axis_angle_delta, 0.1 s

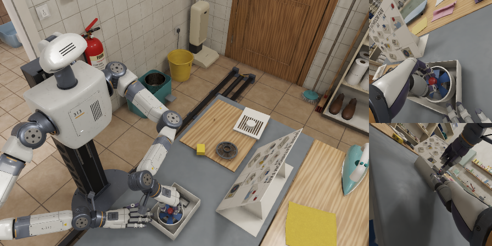R 467 -156 -7, 30 30 -90, 64 64 43, 29, tips 55 104 74, 26 143 97, 4 153 102, -17 145 98, -40 124 84. L 589 -49 69, 1 0 -100, -84 -55 -1, 18, tips 16 -29 125, 24 -62 126, 6 -62 126, -10 -40 66, -22 -39 60. Base. Camera 922 -442 1156, -39 56 -74, 81 58 2

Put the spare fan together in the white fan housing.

right position: -0.1 0.0 -0.9; rotation: -0.60 0.79 -0.08 2.5; gripper: 1.5; thumb: 0.1 0.0 0.0; index: -0.5 -0.4 0.5; middle: 0.0 -0.6 0.7; ring: 0.6 -0.2 0.2; little: -0.1 0.0 0.1
left position: 0.1 0.0 -0.1; rotation: 0.00 0.02 -1.00 27.5; gripper: 0.1; thumb: 0.0 -1.3 -0.3; index: -0.1 0.6 -0.2; middle: 0.0 0.6 -0.3; ring: 0.0 0.0 -0.3; little: 0.1 -0.1 -0.2
base: 0.0 0.0 0.0
